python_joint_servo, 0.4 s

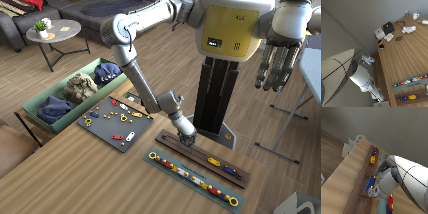R joints 90 40 -136 105 -42 -13 135, 493 -52 80, 0 0 -100, 38 93 -1, 27, tips 13 19 134, 17 77 135, 7 48 72, -11 45 64. L joints 100 63 -58 123 83 -96 82, 581 129 582, 0 0 -100, -100 0 0, 104, tips 9 10 133, 25 -112 135, 6 -113 135, -11 -113 131. Torso joints 776. Base. Camera 1056 45 863, -66 -27 -71, -37 93 -1
right.servo_j([1.577, 0.692, -2.376, 1.831, -0.735, -0.233, 2.357])
right.gripper.move(0.027)
right.move_thumb(0.013, 0.019, 0.134)
right.move_index(0.017, 0.077, 0.135)
right.move_middle(0.007, 0.048, 0.072)
right.move_ring(-0.011, 0.045, 0.064)
left.servo_j([1.742, 1.094, -1.012, 2.147, 1.453, -1.684, 1.424])
left.gripper.move(0.104)
left.move_thumb(0.009, 0.010, 0.133)
left.move_index(0.025, -0.112, 0.135)
left.move_middle(0.006, -0.113, 0.135)
left.move_ring(-0.011, -0.113, 0.131)
torso.move(0.776)
base.move(0.000, 0.000, 0.000)

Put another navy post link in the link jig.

right.servo_j([1.554, 0.570, -2.271, 1.697, -0.740, -0.115, 2.353])
right.gripper.move(0.012)
right.move_thumb(0.013, 0.025, 0.133)
right.move_index(0.016, 0.072, 0.135)
right.move_ring(-0.011, 0.044, 0.064)
left.servo_j([1.743, 1.094, -1.011, 2.146, 1.456, -1.685, 1.423])
torso.move(0.774)
base.move(0.000, 0.000, 0.001)
